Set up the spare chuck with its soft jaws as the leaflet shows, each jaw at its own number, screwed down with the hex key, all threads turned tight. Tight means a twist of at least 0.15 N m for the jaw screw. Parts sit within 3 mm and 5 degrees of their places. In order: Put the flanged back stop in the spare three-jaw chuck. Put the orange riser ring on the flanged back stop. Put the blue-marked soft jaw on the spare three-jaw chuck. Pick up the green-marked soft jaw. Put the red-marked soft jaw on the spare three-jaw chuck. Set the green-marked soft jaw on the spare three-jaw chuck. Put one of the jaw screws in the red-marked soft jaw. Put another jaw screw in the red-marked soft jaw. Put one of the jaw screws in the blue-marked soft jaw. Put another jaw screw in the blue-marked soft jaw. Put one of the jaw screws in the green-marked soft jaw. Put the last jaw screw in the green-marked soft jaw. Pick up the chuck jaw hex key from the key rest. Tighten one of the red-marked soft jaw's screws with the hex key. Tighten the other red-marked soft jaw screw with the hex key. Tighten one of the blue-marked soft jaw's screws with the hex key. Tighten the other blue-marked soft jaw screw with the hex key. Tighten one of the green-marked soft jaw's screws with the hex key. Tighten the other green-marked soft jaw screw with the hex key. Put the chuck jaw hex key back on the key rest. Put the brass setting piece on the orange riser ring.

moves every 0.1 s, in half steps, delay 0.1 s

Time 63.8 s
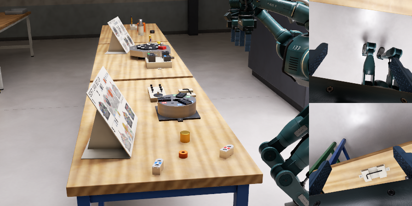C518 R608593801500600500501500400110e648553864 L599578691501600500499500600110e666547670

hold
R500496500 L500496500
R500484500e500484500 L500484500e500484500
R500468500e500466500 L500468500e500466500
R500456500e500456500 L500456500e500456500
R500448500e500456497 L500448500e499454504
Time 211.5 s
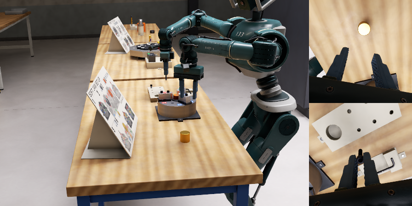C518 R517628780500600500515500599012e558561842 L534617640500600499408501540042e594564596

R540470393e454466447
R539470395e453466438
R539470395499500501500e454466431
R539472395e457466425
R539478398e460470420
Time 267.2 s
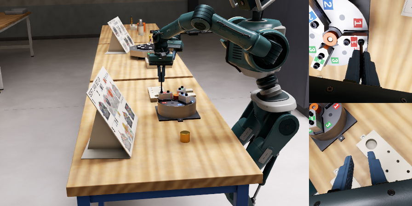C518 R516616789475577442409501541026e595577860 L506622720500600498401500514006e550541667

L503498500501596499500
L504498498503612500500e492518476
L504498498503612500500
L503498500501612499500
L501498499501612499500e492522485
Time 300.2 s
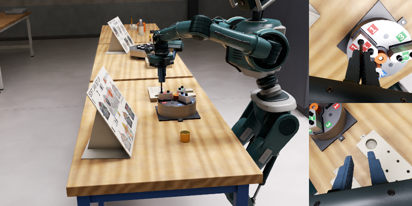C518 R516616789475577442409501541026e595577860 L507622718500600499586500551006e546551658

L500500500500540500500e499504499
L500500500500540500500
L500500500500540500500
L500500500501540499500
L500500500501540499500
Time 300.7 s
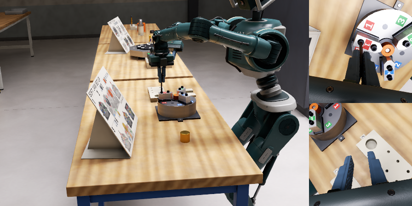C518 R516616789475577442409501541026e595577860 L507622718500600499598500519006e546553657

L500500500500540500500e500500500
L500500500500540500500
L500500500499538499500
L500500500499538499500
L500500500500540500500
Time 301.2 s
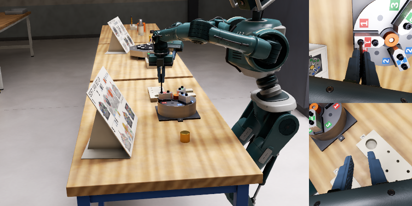C518 R516616789475577442409501541026e595577860 L506622718500600499598500478006e545554657

L500500500501540499500
L500500500501540499500
L500500500499540499500e499504501
L500500500499540499500
L500500500500540500500
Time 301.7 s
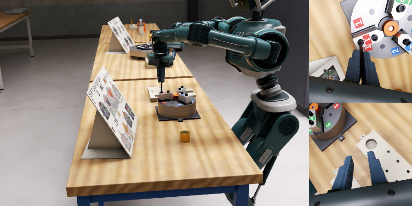C518 R516615789474577442409501541026e595577860 L506622718500600499584499446006e545556656

L500500500500540500500
L500500500500540500500e499502501
L500500500499540499500
L501500501499538499500
L501500501499538499500
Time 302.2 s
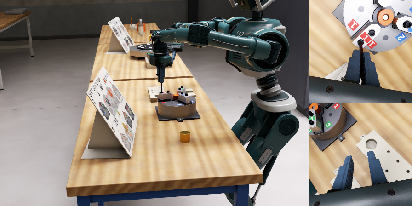C518 R516616789474577442409501541026e595577860 L506622718500600499558499418006e544558656

L501500501500540500500
L500500500501540499500e500502500
L500500500500540497500
L501500501499540499500
L501500501500540500500
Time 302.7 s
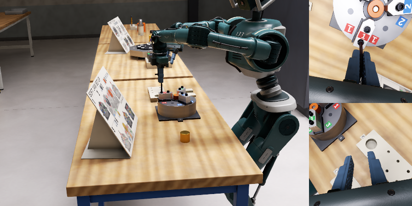C518 R516616789475577442409501541026e595577860 L505622719500600499520499402006e544559656

L501500501500540500500
L500500500499540499500
L500500500499540499500e500502500
L500500500500538500500
L501500501500540500500
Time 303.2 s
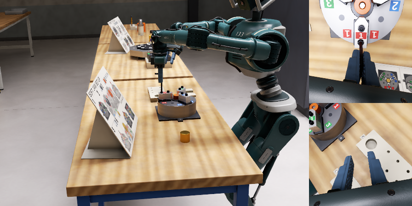C518 R516615789474577442409501541026e595577860 L505622719500600499482499402006e544561656

L501500501499540499500
L501500501499540499500
L501500499500540500500e499500501
L501500499501540499500
L500500500500538500500
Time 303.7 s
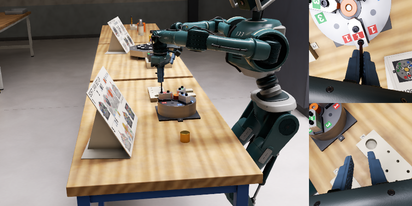C518 R516616789474577442409501541026e595577860 L506622719500600499446499416006e544562656

L501500501499538499500
L501500501499540499500
L501500499500538500500
L501500499500522500500e501496499
hold
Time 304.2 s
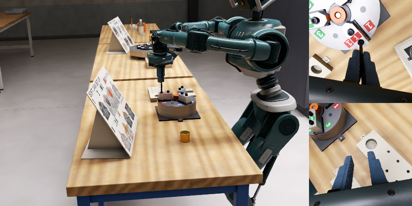C518 R516616789475577442409501541026e595577860 L506622720500600499422500437006e543563656

hold
hold
L500492500
L500486500499492499500
L501482499500452500500
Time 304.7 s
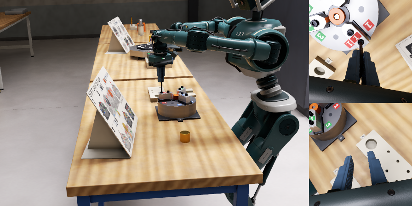C518 R516616789475577442409501541026e595577860 L506621720500600499424499436006e543562656

L500484500500408500500e504482501
L500484500500388500500e504476504
L500486500500384500500e504478504
L501488501500384500500e504480504
L501490501500382500500e504480504
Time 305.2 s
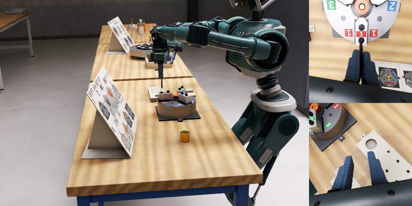C518 R516616789475577442409501541026e595577860 L506617720501600499523499403006e545557657

L500492500499382501500e504482504
L501498499500384500500e504482504
L500498500500384500500
L500498500500382500500e506478508
L500498500500382500500
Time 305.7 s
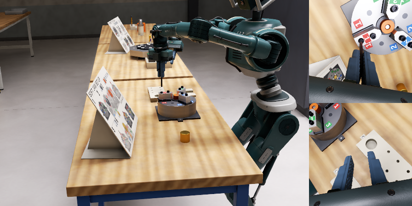C518 R516616789475577442409501541026e595577860 L506616720500600499598499478006e546551658

L501498501500384500500
L501500501500384500500e507480507
L500500500500384500500
L501498499500382500500e509474511
L501500499500382500500
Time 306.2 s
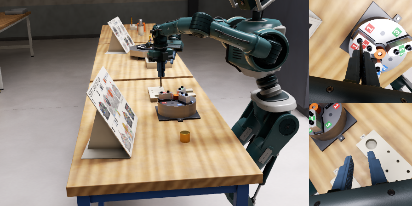C518 R516615789474577442409501541026e595577860 L506616720500600499563501577006e548546660

L500500500500384500500e510476512
L500500500500384500500
L500498500500384500500e512474516
L503500500500384500500
L501500501499384501500
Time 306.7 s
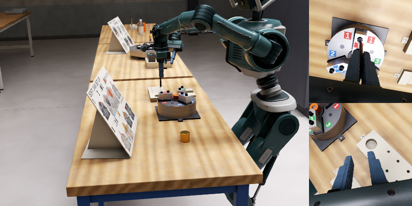C518 R516616789475577442409501541026e595577860 L507616720501600499460501592006e551539664

L500500500499384501500e503494506
L500500500501382501500e500500497
L500500500501390501500
L500498500500432500500e501498501
L500498500500476500500
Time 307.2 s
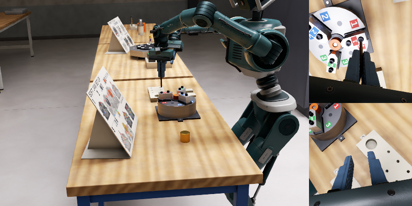C518 R516616789474577442409501541026e595577860 L507616720500600499404501530006e552538665

hold
hold
hold
L501520501
L500536503
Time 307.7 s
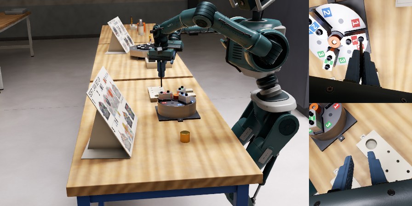C518 R516615789474577442409501541026e595577860 L507617720500600499404500529006e551539665

L500530503
L500514500
L500506500
L500508500
L500510500
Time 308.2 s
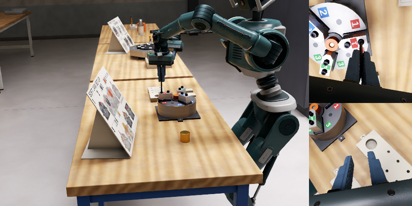C518 R516616789474577442409501541026e595577860 L507622720500600499404500529006e550541666

L500508500
L500504500
hold
hold
L501500499500548500500
L503498500500596500500e494516483
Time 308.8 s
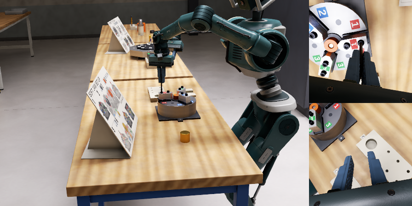C518 R516616789474577442409501541026e595577860 L507623720500600499410500543006e549542665

L503496497500610500500
L503496497500612500500e492518482
L501498496500612500500
L500498497499612499500
L500498497499614499500e492522488
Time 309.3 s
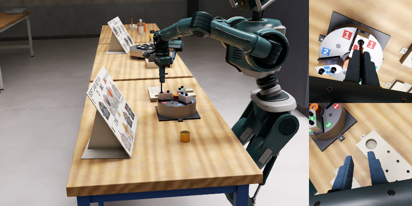C518 R516616789474577442409501541026e595577860 L507623719500600499504501600006e547548660

L500498497501614499500
L497498497501612499500e497516489
L497500497500612500500
L499500499500614500500
L497500500501614501500e495520490
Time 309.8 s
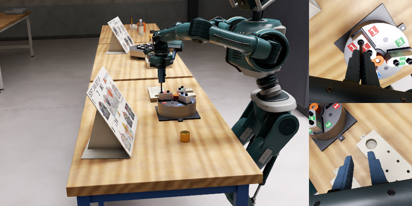C518 R516616789475577442409501541026e595577860 L507623718501600499584500554006e545554657

L497500500500612500500
L496500502500612500500e497514497
L496500502500612500500
L496500502501614501500
L497500503503614500500e497514497
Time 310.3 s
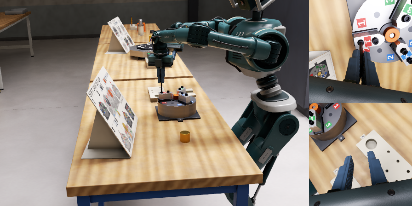C518 R516616789474577442409501541026e595577860 L506623718500600499582499443006e544559656

L497500503501614499500
L499500504500612500500
L499500504500612500500e499510499
L499500504500612500500
L502500504500612500500e499506501
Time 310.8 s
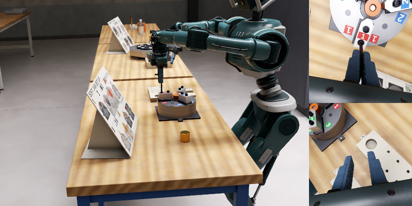C518 R516615789474577442409501541026e595577860 L505623719501600498501498400006e543562656

L502500504501614501500
L502498504501606499500
L500492503501566499500
L500488500
L500490500501504501500
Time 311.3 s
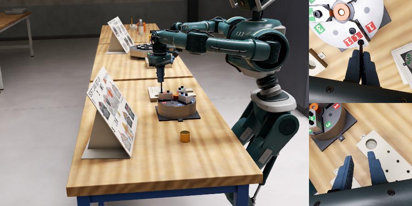C518 R516615789474577442409501541026e595577860 L506621720500600499434499425006e543564656

hold
hold
L499494499500454500500e502484504
L500488497500410500500
L500486497500396500500
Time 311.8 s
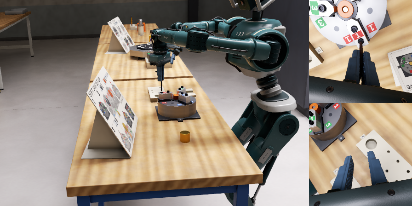C518 R516616789474577442409501541026e595577860 L505620720500600499463499407006e544562656

L500488497500394500500e504484498
L498488496500392500500e504480501
L500490497500394500500e504480501
L503490497500394500500e504482501
L503490497500394500500e504480501
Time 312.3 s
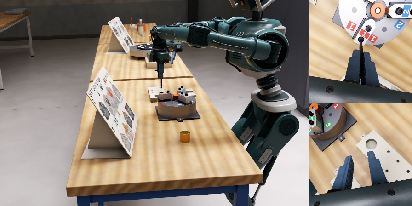C518 R516616789475577442409501541026e595577860 L506617719500600499566499425006e545557656

L503494497500394500500e504482501
L501496499500394500500
L504500498500394500500e506482503
L503500500500394500500
L504500501500394500500
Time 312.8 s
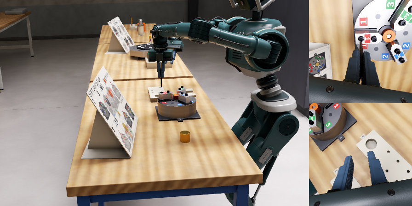C518 R516616789475577442409501541026e595577860 L506616718500600499599500516006e546552656

L504500501500394500500e506482505
L504500501500394500500
L501498501500402500500e507480507
L500500500500438500500
L500500500500478500500
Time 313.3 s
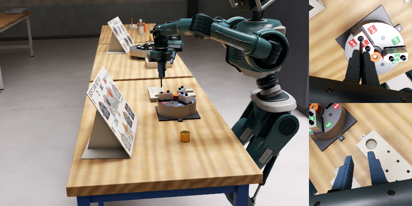C518 R516616789474577442409501541026e595577860 L507616719500600499561501580006e547548658

hold
hold
L500520500
L500538500
L500530500
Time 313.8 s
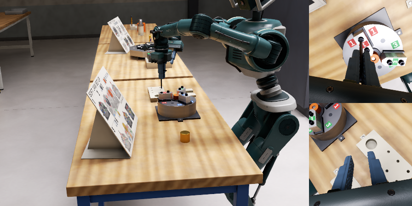C518 R516616789475577442409501541026e595577860 L507621719500600499560501580006e547550658

L500514500
L500508500
L500508500
L500508500
L500508500
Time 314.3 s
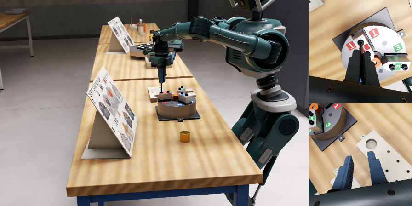C518 R516616789474577442409501541026e595577860 L507623719500600499560501580006e546551658

hold
hold
L500500500501532499500e500502497
L499498499501562499500
L499498499500558500500
L500498500500542500500
